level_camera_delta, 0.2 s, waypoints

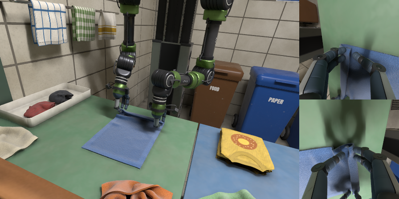R -109 430 778, 7 98 17, 36 -18 92, 19, tips 0 -19 145, 12 18 147, -12 18 147. L 87 444 698, 17 88 44, -32 47 -82, 15, tips 0 17 145, 12 -16 147, -12 -15 147. Base. Camera 1273, 4 43 90, 100 -8 0

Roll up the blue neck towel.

R499511495522500491501t500500500i500500500m500500500 L500500500500500500501t500500500i500500500m500500500 B500500500
